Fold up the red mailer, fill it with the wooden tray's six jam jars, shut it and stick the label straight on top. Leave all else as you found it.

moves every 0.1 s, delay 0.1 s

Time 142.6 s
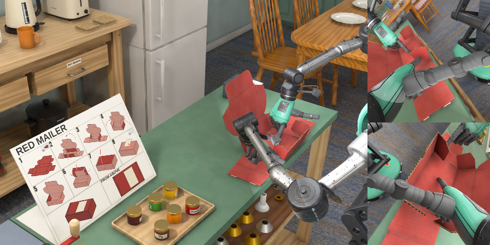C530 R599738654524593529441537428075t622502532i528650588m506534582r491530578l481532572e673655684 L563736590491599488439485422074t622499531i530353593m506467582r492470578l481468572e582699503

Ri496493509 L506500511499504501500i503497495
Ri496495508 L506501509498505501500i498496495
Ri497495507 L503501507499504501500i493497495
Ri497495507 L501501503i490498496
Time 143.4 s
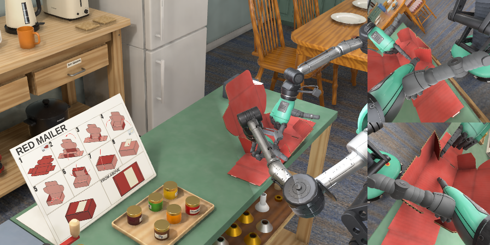C530 R599738654524593529441537428075t622502532i527650587m506534582r491530578l481532572e673655684 L565736593488598487435483426072t622499531i519357597m506467582r492470578l481468572e581700508

Li509505507
Ri499493509 Li509503504
Ri499495507 Li509500499
Ri499497506 Li508496494
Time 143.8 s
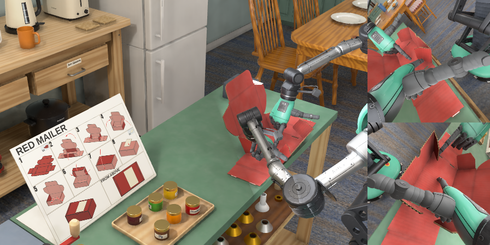C530 R599738654524593529441537428075t622502532i528650587m506534582r491530578l481532572e673655684 L565736593488598487435483426070t622499531i532362602m506467582r492470578l481468572e581700508

Ri499497505 Li502496495
Ri498496506 Li495493492
Ri497492511 Li491493491
Ri497492511 L499491497500497500500i491494491
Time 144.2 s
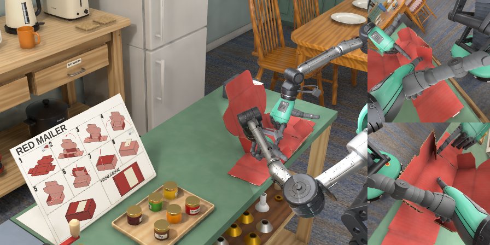C530 R599738655524593529441537428075t622502532i528650588m506534582r491530578l481532572e673655684 L565736593488598487435483426073t622499531i528355594m506467582r492470578l481468572e581700508

Ri496492511 L501474491499490500500i490497495
L499464488500486499500i494502503
Ri497495507 L494463488502487499500i501503505
Ri497496506 L489471487503490498500i506504506
